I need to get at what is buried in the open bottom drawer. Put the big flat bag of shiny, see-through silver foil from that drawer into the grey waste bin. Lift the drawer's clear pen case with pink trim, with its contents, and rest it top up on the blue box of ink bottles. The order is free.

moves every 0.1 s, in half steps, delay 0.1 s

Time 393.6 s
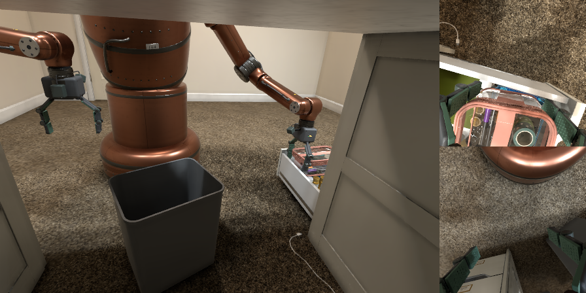C524 R385573431500600500598500517138e301490417 L596621482495600494482505598132e537525543

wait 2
L499502503
L500506504
L500510504
L499512503500498500500
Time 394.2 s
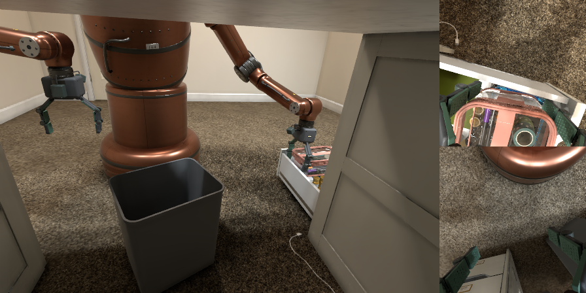C524 R385573431500600500598500517138e301490417 L596621482495600494482505598132e537525543

L499510503
L501508502
L502504499501500497500
hold
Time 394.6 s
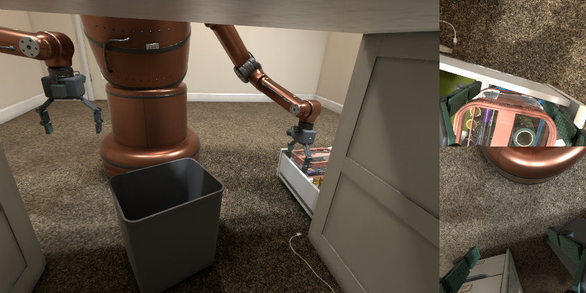C524 R385573431500600500598500517138e301490417 L596623483494600494481505598132e537526542

L500502500
hold
hold
hold
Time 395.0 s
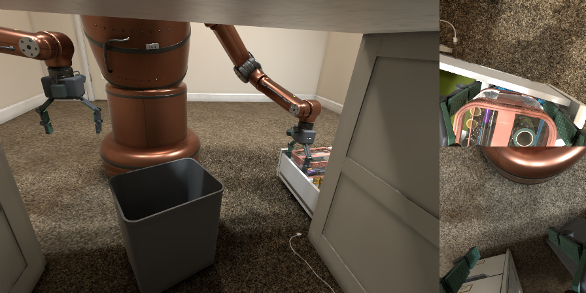C524 R385573431500600500598500517138e301490417 L596623483495600494481505598132e537526542

hold
L500504500500500500510
hold
hold
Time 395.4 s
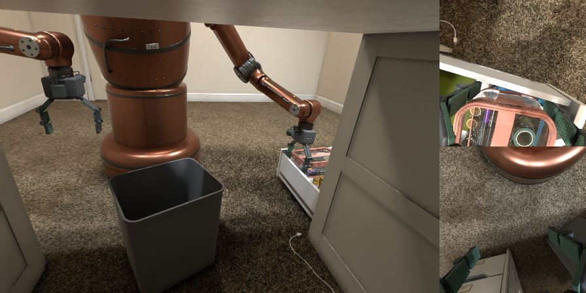C524 R385573431500600500598500517138e301490417 L596623483495600494481505598132e537526542

hold
hold
hold
L497496499
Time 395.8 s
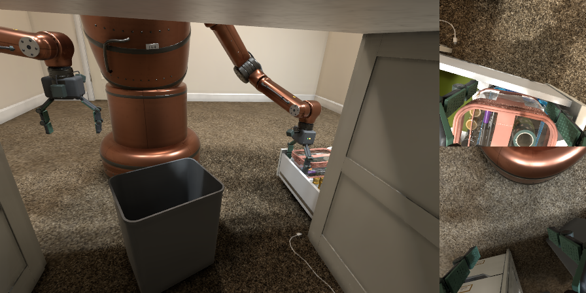C524 R385573431500600500598500517138e301490417 L596624482494600493481505598138e537526542

L497490499
L497480499
L497468499
L495454498
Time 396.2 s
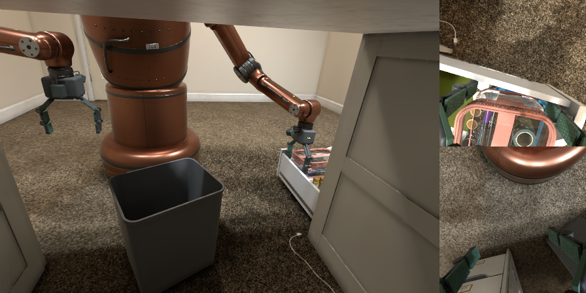C524 R385573431500600500598500517138e301490417 L596623482494600494481505598138e537526542

L493440499
L487426495
L479410492
L470402491501500502500
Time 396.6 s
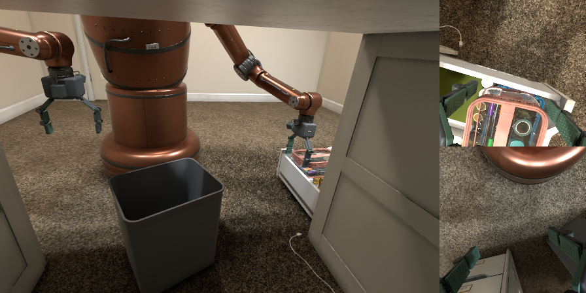C524 R385573431500600500598500517138e301490417 L595614482495600493481505598138e537523546

L461396491
L458404490
L461418491
L470442491
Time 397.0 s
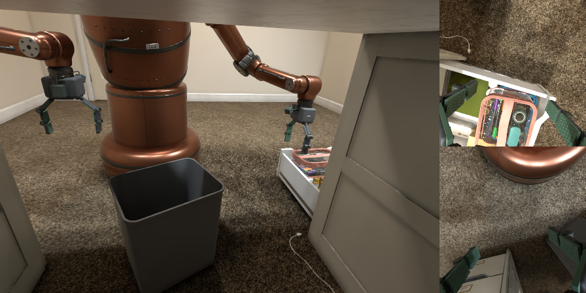C524 R385573431500600500598500517138e301490417 L590599480495600494481505598138e536519553

L481468497
hold
L498496501
hold
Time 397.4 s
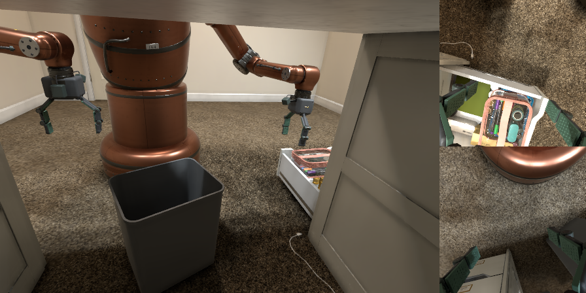C524 R385573431500600500598500517138e301490417 L585590479495600494481505598138e536517555

hold
hold
hold
hold
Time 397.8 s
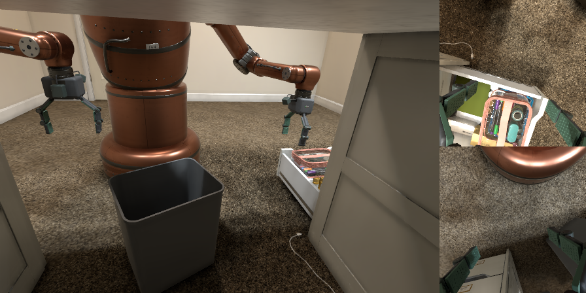C524 R385573431500600500598500517138e301490417 L586590479494600494481505598138e536517555

hold
hold
hold
hold
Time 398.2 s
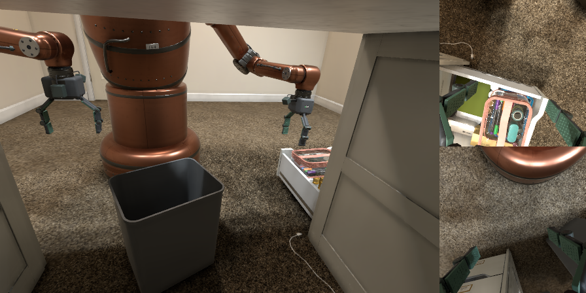C524 R385573431500600500598500517138e301490417 L586590479494600494481505598138e536517555

done
